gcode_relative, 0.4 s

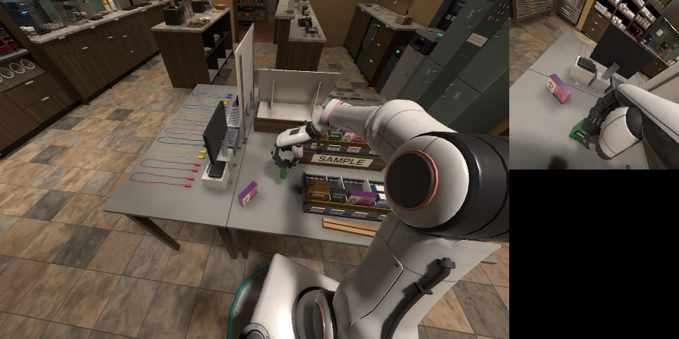R 524 270 141, -1 -5 -100, 0 100 -5, 22, tips 22 44 176, 34 87 178, 9 87 177, -14 61 79, -31 59 72. Base. Camera 11 189 712, 58 26 -77, 41 -91 0

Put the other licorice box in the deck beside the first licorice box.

G91 G1 X23.6 Y-100.4 Z23.6 A-3.6 B0.3 C-30.5 S7.4
